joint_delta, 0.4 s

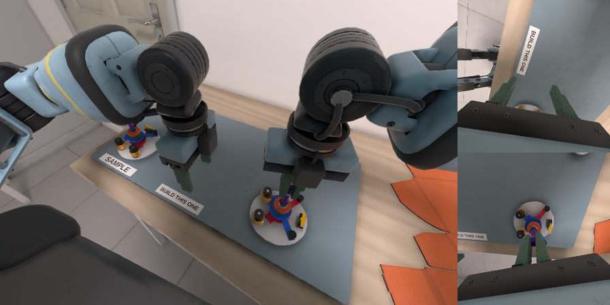R joints 135 15 -88 106 -77 92 80, 421 -4 123, -1 0 -100, 20 -98 0, 9. L joints 121 46 -74 126 97 -102 -9, 408 179 106, 0 0 -100, 100 0 0, 70. Torso joints 313. Base. Head 22 47. Camera 217 30 413, 63 26 -73, 38 -93 0

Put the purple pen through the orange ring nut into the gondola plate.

R496501484504493484499496 L498500498499498501499500 T502 B500500500 E499500
